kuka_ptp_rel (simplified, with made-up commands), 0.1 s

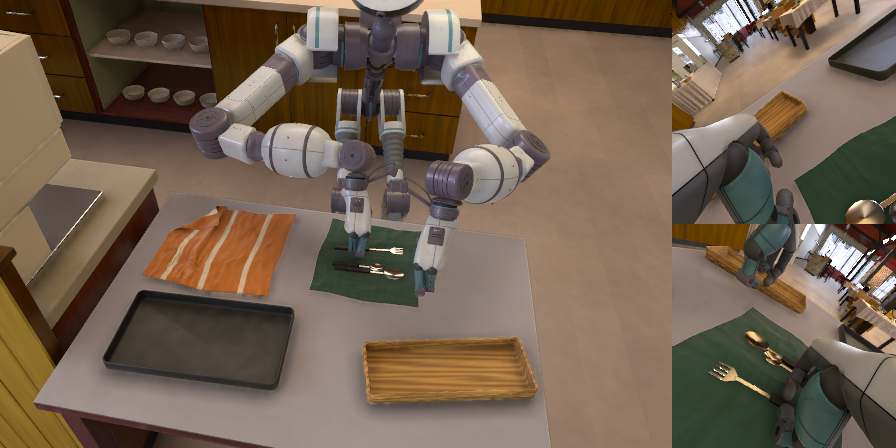R joints 110 40 -77 113 -136 88 -105, 769 -74 1, 0 1 -100, 100 -10 0, 0, tips 24 43 133, 27 71 136, 9 55 79. L joints 107 25 -56 81 48 -82 32, 938 67 68, -4 1 -100, -98 20 4, 20, tips 24 -30 133, 25 -87 135, 8 -54 93. Torso joints 268. Base. Camera 1760 -144 997, -74 0 -67, -1 100 2

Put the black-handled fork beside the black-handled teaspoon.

R: PTP_REL {A1 0.27, A2 -0.01, A3 0.18, A4 0.08, A5 0.32, A6 0.26, A7 -0.08}
L: GRIP(19.8)
